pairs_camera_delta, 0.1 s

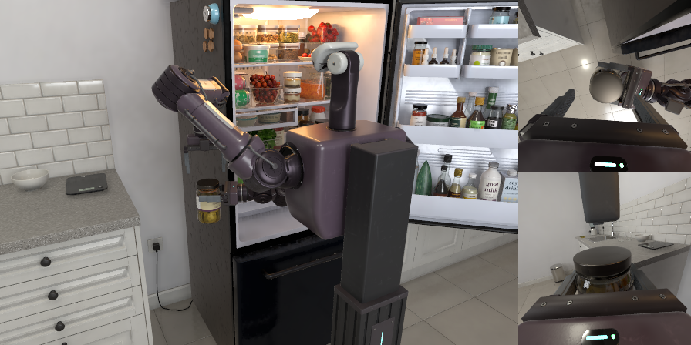R -195 73 1381, -100 2 -4, -4 -34 94, 83. L -183 -13 1351, 1 94 34, 99 -5 12, 110. Camera 1572, 0 -94 -34

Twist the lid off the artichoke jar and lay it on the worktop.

R: position x=+0 y=-2 z=-1 rotation rx=+0.0 ry=+0.0 rz=+0.1 grip=-10 | L: position x=+2 y=+13 z=+4 grip=-18
